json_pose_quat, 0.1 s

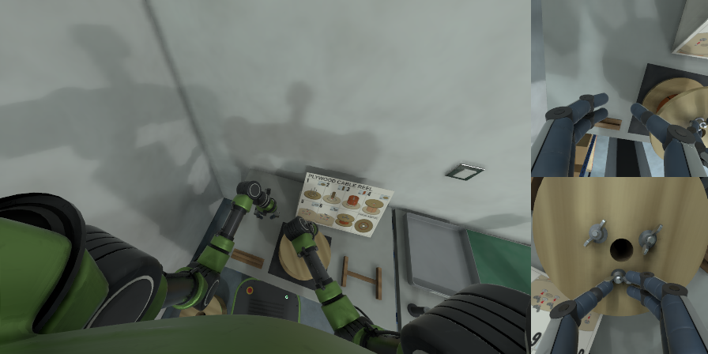R 375 -126 138, 0 0 -100, -52 85 0, 17, tips 0 -17 146, 12 17 146, -12 17 146. L 442 58 188, 0 0 -100, -7 -100 0, 30, tips 0 24 146, 12 -23 147, -12 -23 147. Base. Camera 103 11 1033, 55 9 -83, 15 -99 0
{"right": {"position": [0.375, -0.126, 0.138], "rotation": [0.001, 0.273, -0.962, -0.002], "gripper": 0.017, "thumb": [0.000, -0.017, 0.146], "index": [0.012, 0.017, 0.146], "middle": [-0.012, 0.017, 0.146]}, "left": {"position": [0.442, 0.058, 0.188], "rotation": [0.001, 0.999, -0.034, 0.001], "gripper": 0.030, "thumb": [0.000, 0.024, 0.146], "index": [0.012, -0.023, 0.147], "middle": [-0.012, -0.023, 0.147]}, "base": [0.000, 0.000, 0.000]}

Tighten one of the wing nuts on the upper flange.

{"right": {"position": [0.376, -0.127, 0.136], "rotation": [0.001, 0.149, -0.989, -0.002], "gripper": 0.016, "index": [0.012, 0.016, 0.147]}, "left": {"position": [0.441, 0.058, 0.188]}}
